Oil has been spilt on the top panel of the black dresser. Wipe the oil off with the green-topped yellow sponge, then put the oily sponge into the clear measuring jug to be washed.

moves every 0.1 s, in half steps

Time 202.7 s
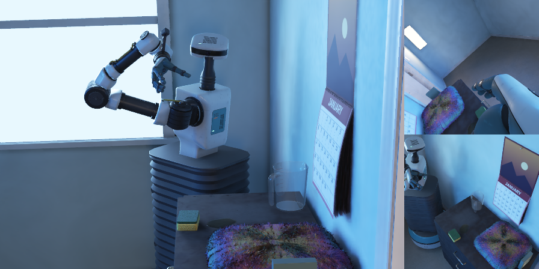C515 R474574737568539438429512430096t515488623i521606624m504606625r487607622l472604602e395595792

R504502501t500501500i500499500m500499500r500499500l500499500
R506514491503504503500t500505501i500495501m500495500r500495500l500497502
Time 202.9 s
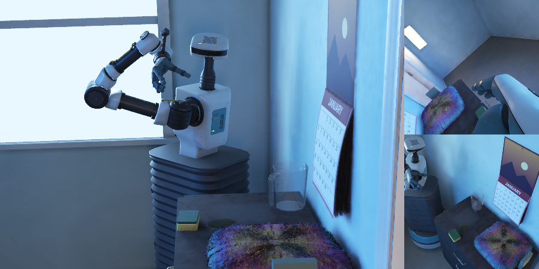C515 R474574737568539438429512430096t515489623i521604625m504606625r487606622l472603603e395595792

R512534476509510506500t500504501i500493501
R519558457514516510500t500505501m500495500r500495500
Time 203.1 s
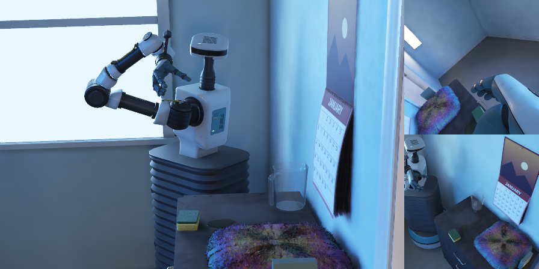C515 R475578734564543437426513434094t515492624i521599625m504602625r488602622l472602604e395593790

R524574444518522511500t500505501m500499500r500497500l500497502
R526586436520524511500t500512502i500496501m500498500
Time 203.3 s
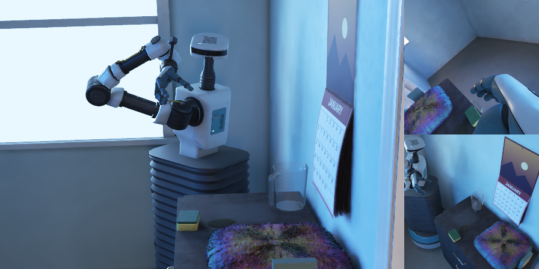C515 R477586728558550435421514441089t515495625i521598625m504601625r488600622l472600605e398590784

R524586436521526513500t500504501i500498500
R522588435521526513500t500498499i500501500m500498500
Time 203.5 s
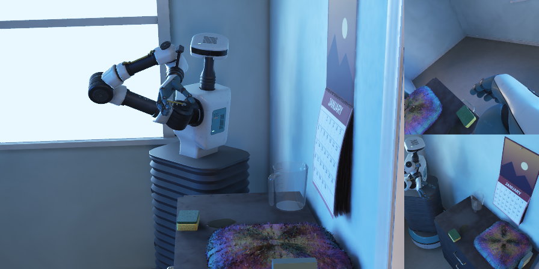C515 R479595721549557434415515449083t515500626i521596626m504600625r488600622l472599605e402586777

R522588437521526513500
R522590437519524513500t500496499
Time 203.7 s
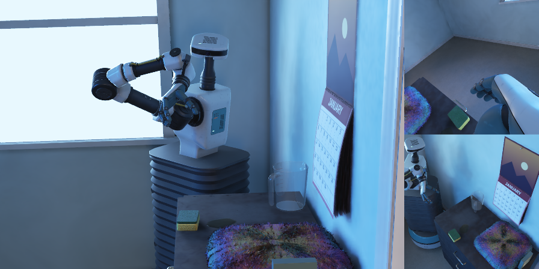C515 R480604715541564435411514458088t515496624i521598626m504599625r488600622l472599605e407582770

R520590435519524513500
R518588436520522511500
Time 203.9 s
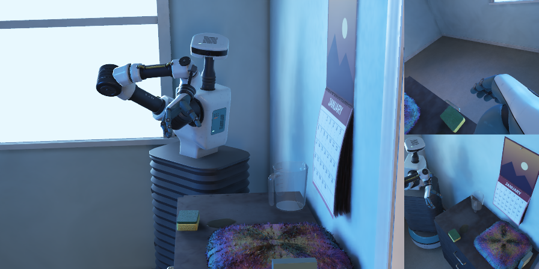C515 R481613708533569436407513466089t515495624i521599626m504599625r488600622l472599605e413578764

R514590435520522511500
R514590435520522511500
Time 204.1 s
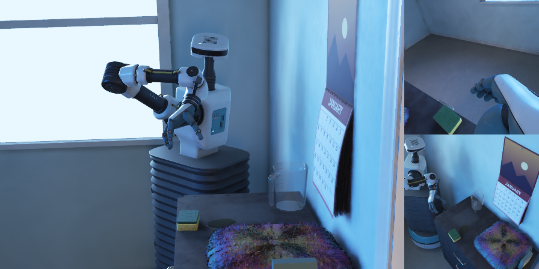C515 R482622701526575439404511474089t515495624i521599626m504599625r488600622l472599605e419574759

R512590435520522511500
R511590437518522509500
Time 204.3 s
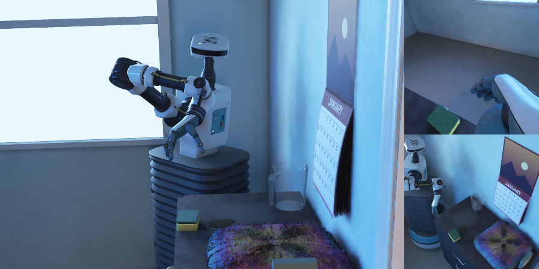C515 R483631695518580442402509482089t515495624i521599626m504599625r488600622l472599605e428570753

R511592437518522509500
R511592439518520511500
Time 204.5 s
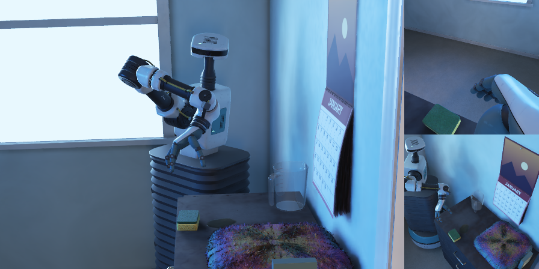C515 R484641688511584447401507490089t515495624i521599626m504599625r488600622l472599605e438568748

R509590438518520511500
R507584444517518508500
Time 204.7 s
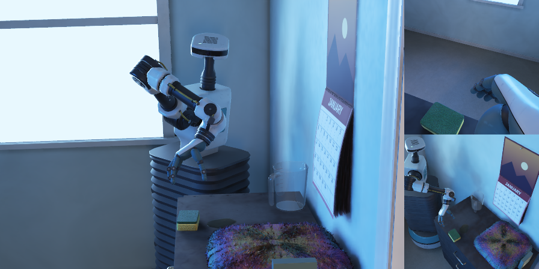C515 R485650682505587451400504498089t515495624i521599626m504599625r488600622l472599605e449568742

R506574452513516507500
R505560462511512505500
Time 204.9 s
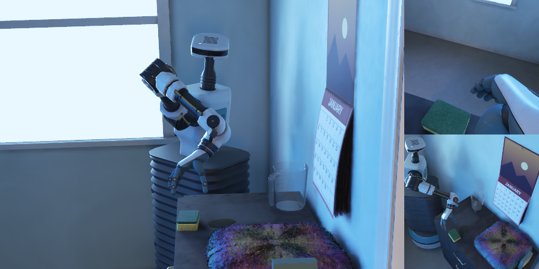C515 R485657677500589455400501503089t515495624i521599626m504599625r488600622l472599605e458570738

R503544472507510504500
R502526484503506503500
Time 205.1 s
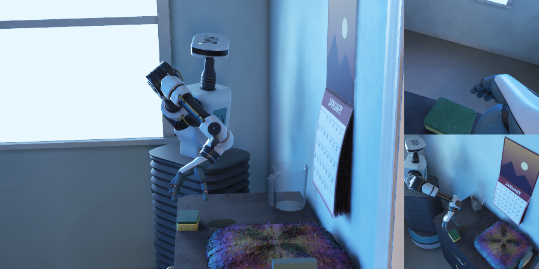C515 R485661674497590457400500507089t515495624i521599626m504599625r488600622l472599605e463573735

R499512494
R500502502500500500500
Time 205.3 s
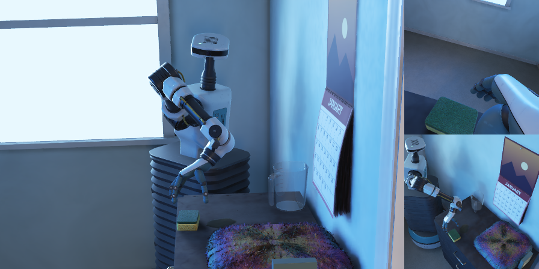C515 R485662674497591458400499507089t515495624i521599626m504599625r488600622l472599605e465574734

hold
hold
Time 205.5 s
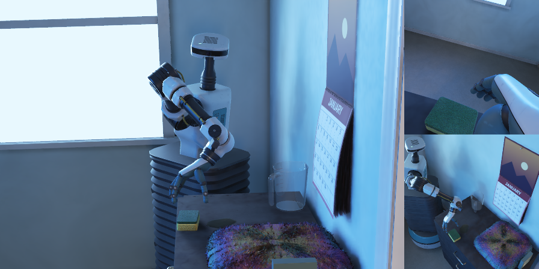C515 R485662674497591458400500507089t515495624i521599626m504599625r488600622l472599605e465574734

hold
hold
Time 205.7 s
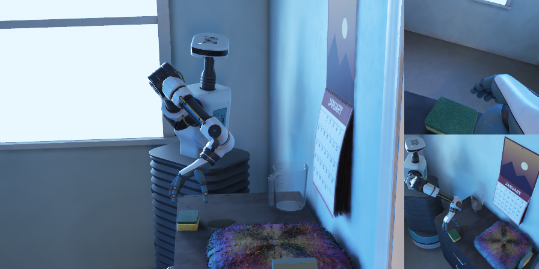C515 R485662674497591458400500507089t515495624i521599626m504599625r488600622l472599605e465574734

R501500504
hold
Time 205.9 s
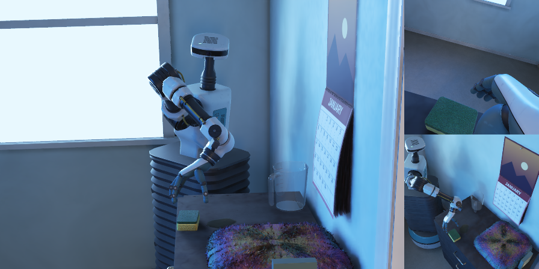C515 R485662674497591458400500507089t515495624i521599626m504599625r488600622l472599605e465574734

hold
R499504504
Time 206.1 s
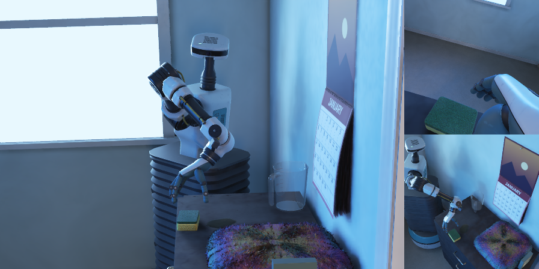C515 R485662674497591458400500507089t515495624i521599626m504599625r488600622l472599605e465574734

R496522501
R492540500502502499500
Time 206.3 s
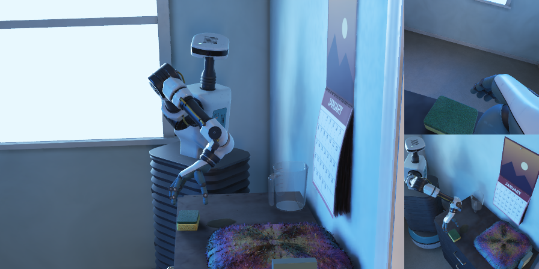C515 R485664674497591458400500507089t515495624i521599626m504599625r488600622l472599605e465574733

R492552498
R497550497
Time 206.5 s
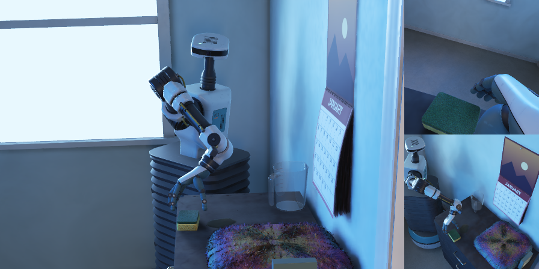C515 R484670674497591459400500508089t515495624i521599626m504599625r488600622l472599605e466577732

R499540498
R500528500t500506500i500495500m500494500r500494500l501497501
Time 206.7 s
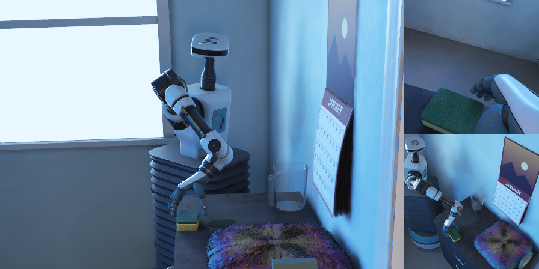C515 R484673673497591459400500508088t515495624i521598626m504599625r488599622l472599605e468579730

R500516502t500512500i500489500m500488500r500488500l501492503
R500508502t500512500i500489500m500488500r500488500
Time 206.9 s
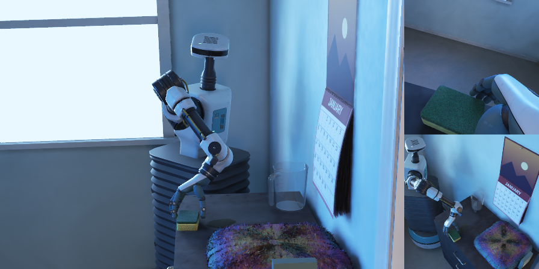C515 R484675673497591459400500508072t515503625i521590626m504590625r488591622l473594607e469580730

Rt500511500i500490500m500488500r500488500l500488503
R501502502t500511500i500489500m500488500r500488500l500483502
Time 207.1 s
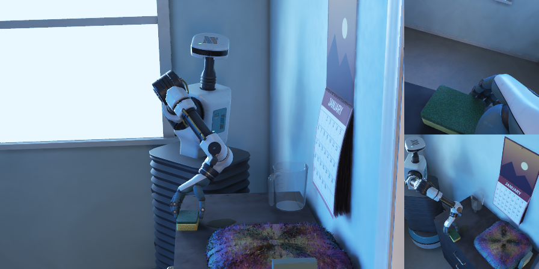C515 R484675673497591459400500508061t515508625i521585626m504584625r488584622l473587609e469580730

Rt500511500i500489500m500488500r500488500
Rt500510500i500489500m500488500r500488500l500489500
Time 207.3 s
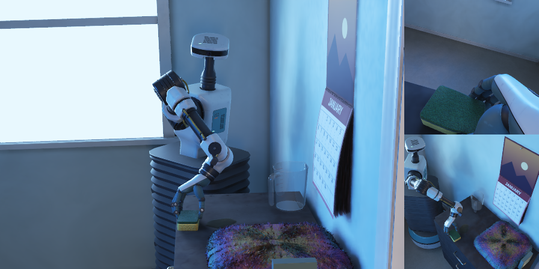C515 R484675673497591459400500508052t515512625i521579626m504578626r488576622l473576610e469580730

Rt500498500i500488500m500493500r500495500l500497500
Rt500513499i500493499m500496499r500497500
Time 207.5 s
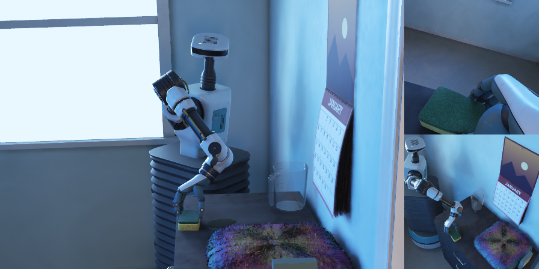C515 R484675673497591459400500508050t515509625i521574626m504575626r488573622l472574610e469580730

Rt501529494i499488497m500493497r500498500l500499500
Rt503540490i499484495m500490497r500497500l500498500
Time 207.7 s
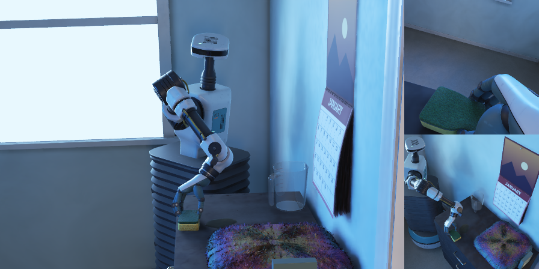C515 R484675673497591459400500508036t516521624i521572625m504573625r487572622l472574610e469580730

Rt503535489i499482495m500488497r500495500l500495500
Rt502528491i500482496m500488498r500493500l500494500
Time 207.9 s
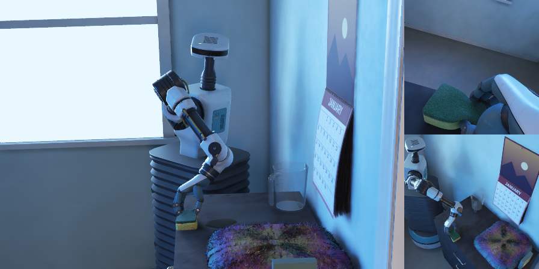C515 R484675673497591459400500508022t517532622i520569624m504569624r487570622l472571610e469580730

Rt501522492i500483496m500489498r500493499l500494500
R501488502500494502500t501518494i500485497r500493499l500495500
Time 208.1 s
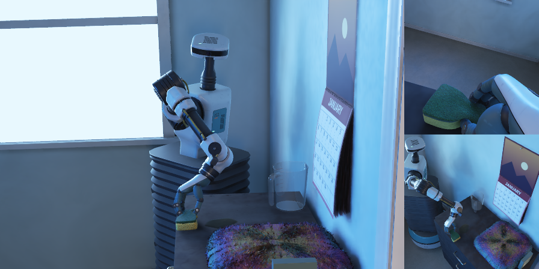C515 R484675673497591459400500508019t517532622i520567625m504567625r487567622l472567610e469580730

R503472503500484502500t500514496i500488497r500494499l500495500
R506460501500474500500t499509498i500491498m501494499r500494500
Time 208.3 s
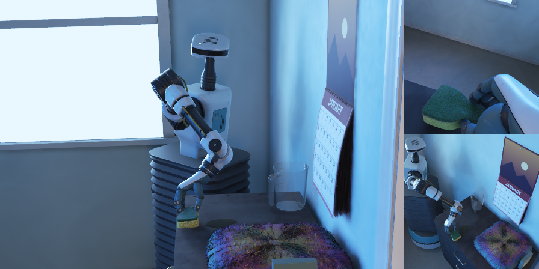C515 R485672673499591459400500501021t517531623i520567625m504566625r487564622l472564610e468579731

R508460502502468500500t499505499i501493499r500495500l500497500
R510468500502466500500t499504499i501494499l500498500
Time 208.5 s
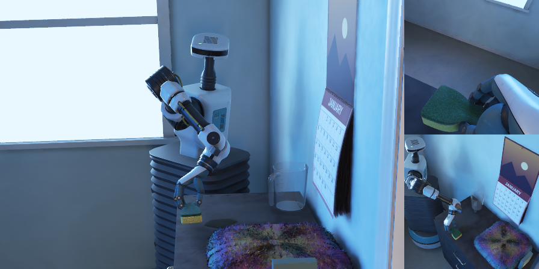C515 R486668673504591459401500490025t517526624i521567626m504565625r487562623l472562610e463576732

R512478501503464503500t499504499i500495499m500496499r501496499
R513486499503462503500t499505499
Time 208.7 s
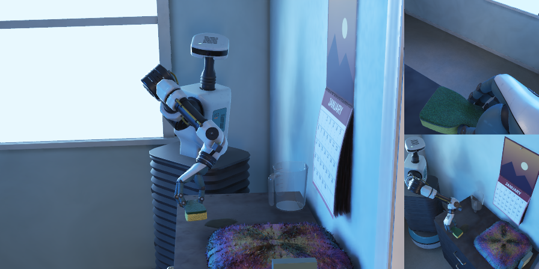C515 R487666673508592462403499477029t516522625i521567626m504565625r487561622l472561610e460575734

R511490498503462503500t499506499i500496499m500497499
R510496500504464501500t499507499
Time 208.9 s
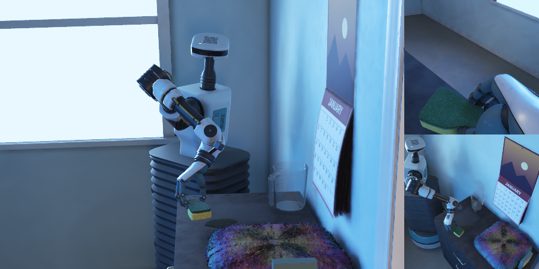C515 R488665672512592464407499464032t516520625i521567626m504565625r488561622l472561610e456575735

R510498500506464501500t499507499i500497499
R510504500505464503500
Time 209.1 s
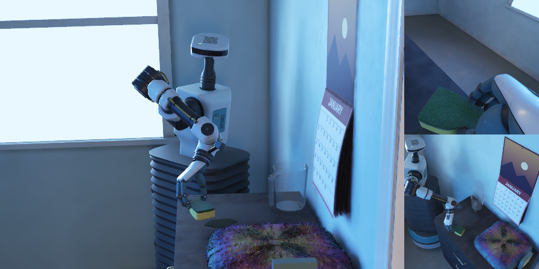C515 R489665672516593468412499453033t516518625i521568626m504565625r488561622l472561610e451576735

R513510499505464503500t499508499
R512520501505464503500i500496500m500498500
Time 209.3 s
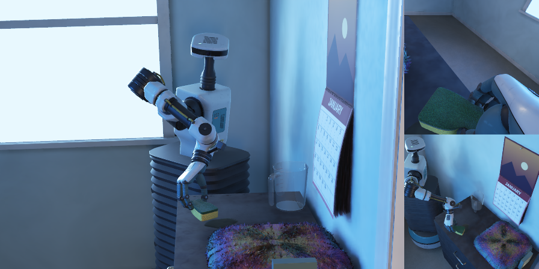C515 R491666672519594472419499442034t516518625i521568626m504565626r488561622l472561610e448578735

R511526498507466504500t499508499
R508532500507470506500
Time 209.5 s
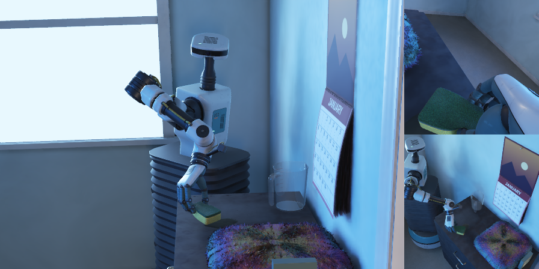C515 R492669672520595477426500433035t516518625i521569626m504566626r488561622l472561610e445580735

R506534499505476505500
R506530501503482503500
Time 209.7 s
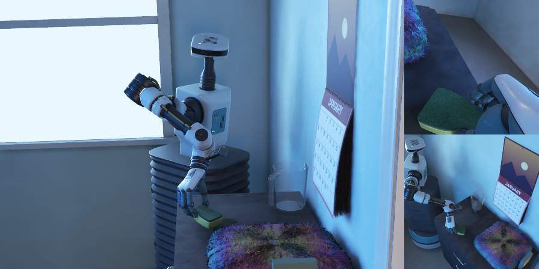C515 R492672672520596480432499427035t516517625i521569626m504566626r488561622l472561610e444582734

R504526501502486500500
R501516502502492500500
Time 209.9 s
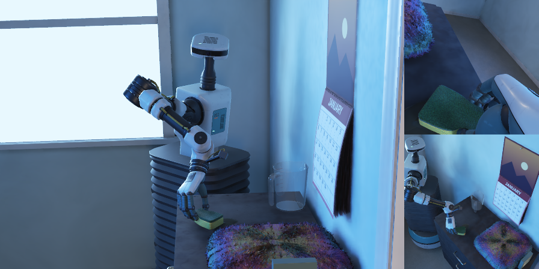C515 R493675672521596482435500424035t516517625i521569626m504566626r488561622l472561610e444584734

hold
hold
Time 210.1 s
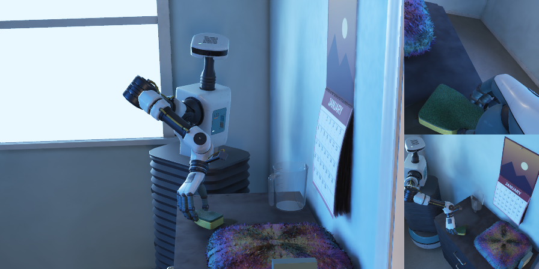C515 R493675672521596482435500424035t516517625i521569626m504566626r488561622l472561610e443584733

hold
R501502496
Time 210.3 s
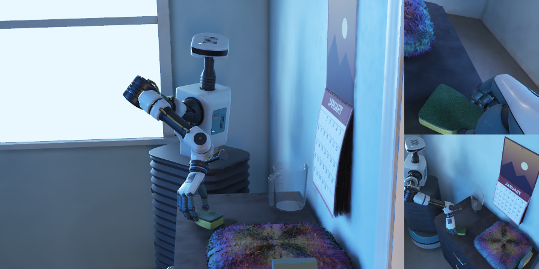C515 R493675672521596482435500424035t516517625i521569626m504566626r488561622l472561610e443584733

R497502479500498500500
R497502462500496500500
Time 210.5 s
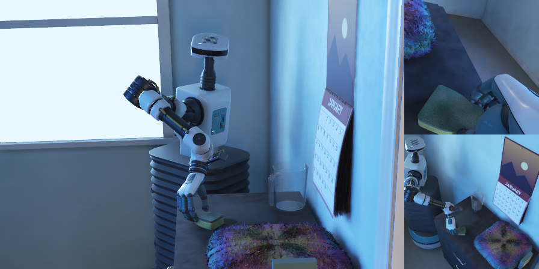C515 R492675669521596483436500423036t515517625i521569626m504566626r488561622l472561610e444584733

R507504448500488500500i500496499
R520502445500482500500t500509499
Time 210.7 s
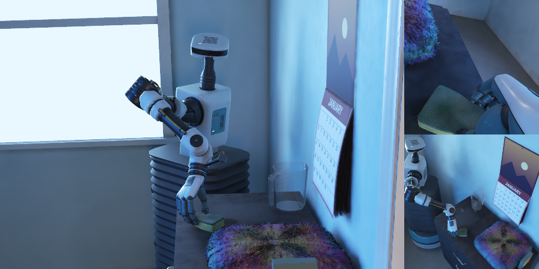C515 R493675664522596484439500420036t515517625i521568626m504566626r488561622l472561610e446584732

R535502449498474500500
R548502462498470500500
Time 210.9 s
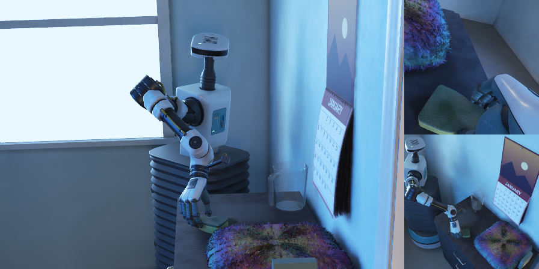C515 R497675659523596486447500415036t515517625i521569626m504566626r488561622l472561610e450584731

R557502479500468500500
R559502496500470500500
